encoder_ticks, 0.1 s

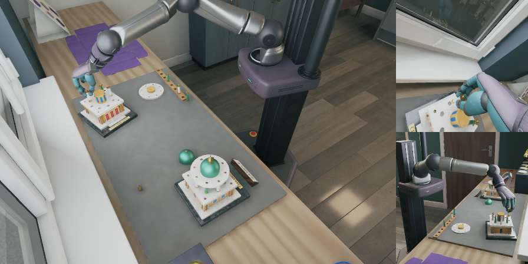R joints 25 71 69 59 -97 58 62, 791 5 161, 7 1 -100, 94 -35 6, 2, tips 15 38 124, 24 56 125, 6 55 125, -10 41 59, -22 40 54. Torso joints 656. Base. Camera 603 901 798, -18 -66 -73, -96 27 -1
2333,2854,2831,2725,945,2703,2757,2,15,38,124,24,56,125,6,55,125,-10,41,59,-22,40,54,656,0,0,2048

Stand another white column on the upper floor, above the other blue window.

2333,2865,2823,2730,931,2688,2772,0,15,43,123,23,53,124,6,53,124,-10,42,59,-21,40,54,657,0,0,2048
